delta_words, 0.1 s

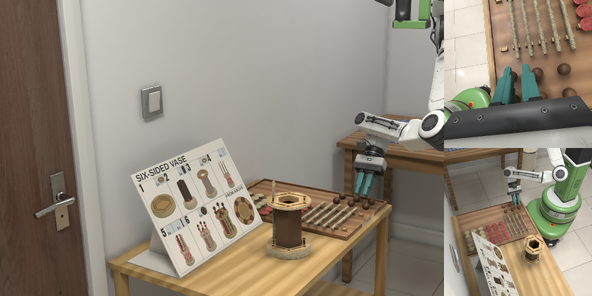R 436 714 1866, -37 76 -53, -83 0 56, 17. Base. Camera 774, -1 28 96, 100 3 0

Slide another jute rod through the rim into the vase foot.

R left 2 down 1 near 3 tipaway 0
